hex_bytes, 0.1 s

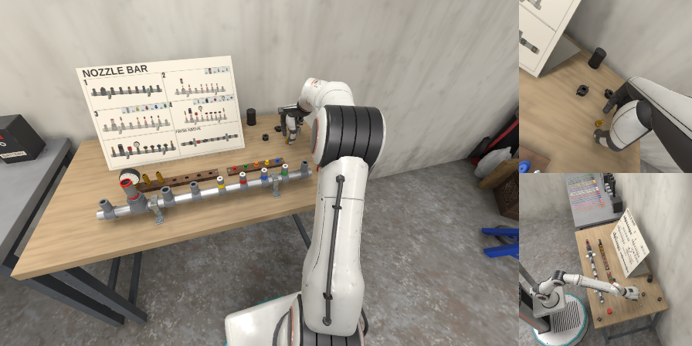R 128 560 814, 0 100 0, -27 0 96, 27, tips 21 33 176, 22 100 178, 9 62 106, -14 57 94, -31 55 85. Base. Camera 597, 0 70 72, 100 0 0

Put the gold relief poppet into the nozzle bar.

800800800800800800D4A7FF8208008057E6802800800800800800800800800800800800800
